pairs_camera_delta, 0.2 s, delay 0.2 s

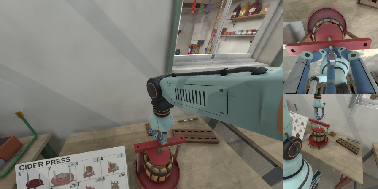R 85 192 436, 9 86 51, 93 11 -35, 7, tips 0 -11 146, 11 7 147, -9 6 146. Base. Camera 692, 0 -86 -50

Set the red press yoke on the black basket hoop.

position x=+0 y=+5 z=+3 rotation rx=+0.1 ry=+0.0 rz=+0.0 grip=+13 thumb thumb_x=+0 thumb_y=+23 thumb_z=-15 index index_x=-31 index_y=-18 index_z=-25 middle middle_x=+27 middle_y=-16 middle_z=-22 | base forward=+0 left=+0 turn_left=+0.0
